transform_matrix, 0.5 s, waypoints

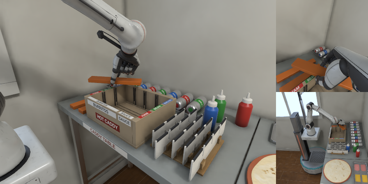R 565 62 1045, -15 41 -90, 84 53 10, 23, tips 22 36 176, 22 97 178, 9 64 89, -15 61 79, -31 60 72. Base. Camera 96 -541 1263, 67 64 -36, 69 -73 -1
matrix: -0.515 0.844 -0.151 0.565 0.744 0.527 0.411 0.062 0.426 0.099 -0.899 1.045; gripper: 0.023; thumb: 0.022 0.036 0.176; index: 0.022 0.097 0.178; middle: 0.009 0.064 0.089; ring: -0.015 0.061 0.079; little: -0.031 0.060 0.072
base: 0.000 0.000 0.000

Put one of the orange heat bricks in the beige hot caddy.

matrix: -0.066 0.990 0.128 0.570 0.906 0.006 0.423 -0.076 0.418 0.144 -0.897 1.031; gripper: 0.008; thumb: 0.025 0.064 0.168; index: 0.026 0.069 0.170; ring: -0.014 0.060 0.079
